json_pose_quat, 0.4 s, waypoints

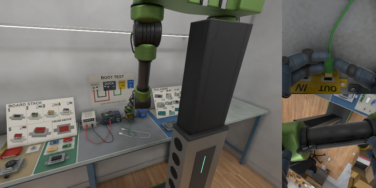R 170 -383 1563, -20 37 -91, 40 -82 -42, 126, tips 0 -75 146, 12 74 147, -12 74 147. L 481 178 872, -1 -2 -100, 6 100 -2, 9, tips 0 15 129, 12 -9 130, -12 -13 131. Base. Camera -509 480 1525, 87 -36 -35, -37 -93 2
{"right": {"position": [0.170, -0.383, 1.563], "rotation": [0.208, -0.951, -0.220, 0.057], "gripper": 0.126, "thumb": [0.000, -0.075, 0.146], "index": [0.012, 0.074, 0.147], "middle": [-0.012, 0.074, 0.147]}, "left": {"position": [0.481, 0.178, 0.872], "rotation": [0.003, -0.032, -0.999, 0.011], "gripper": 0.009, "thumb": [0.000, 0.015, 0.129], "index": [0.012, -0.009, 0.130], "middle": [-0.012, -0.013, 0.131]}, "base": [0.000, 0.000, 0.000]}

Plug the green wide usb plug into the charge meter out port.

{"right": {"position": [0.169, -0.383, 1.563], "rotation": [0.207, -0.952, -0.220, 0.056]}, "left": {"position": [0.486, 0.177, 0.873], "rotation": [0.022, -0.041, -0.998, 0.040], "gripper": 0.000, "thumb": [0.000, 0.012, 0.127], "index": [0.012, -0.006, 0.128], "middle": [-0.012, -0.011, 0.129]}}
